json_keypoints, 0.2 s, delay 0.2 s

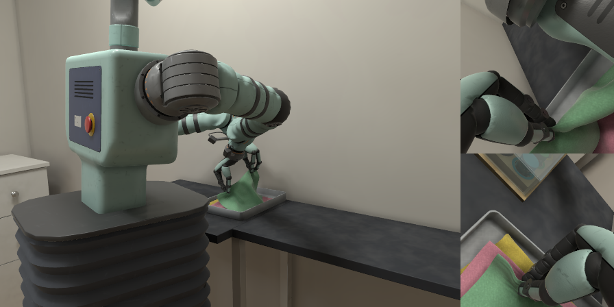R 410 177 62, 5 -18 -98, -20 96 -19, 0, tips 12 31 105, 15 41 105, 6 39 106. L 525 186 112, 20 5 -98, -32 95 -2, 0, tips 11 -34 105, 19 -40 105, 4 -42 105. Base. Camera -342 -931 429, 56 81 -18, 82 -57 -2
{"right": {"points": [404.3, 199.1, 180.2, 412.1, 167.4, 64.3, 408.1, 186.7, 60.5], "thumb": [12.2, 31.0, 105.1], "index": [14.9, 40.6, 104.8], "middle": [5.8, 39.0, 106.1]}, "left": {"points": [500.2, 180.3, 229.7, 521.5, 195.7, 112.2, 528.0, 176.8, 112.6], "thumb": [11.0, -33.6, 105.5], "index": [18.8, -40.4, 105.0], "middle": [4.1, -41.9, 105.4]}, "base": [0.0, 0.0, 0.000]}

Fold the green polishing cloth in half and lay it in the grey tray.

{"right": {"points": [405.6, 173.2, 208.7, 411.1, 148.7, 90.9, 407.1, 168.1, 88.4], "thumb": [14.6, 51.3, 97.1], "index": [16.0, 29.8, 99.9], "middle": [4.1, 32.6, 102.4]}, "left": {"points": [504.7, 172.3, 238.8, 526.0, 187.7, 121.3, 532.4, 168.8, 121.6], "thumb": [14.0, -55.2, 96.8], "index": [16.0, -28.3, 99.4], "middle": [3.8, -36.0, 102.1]}}
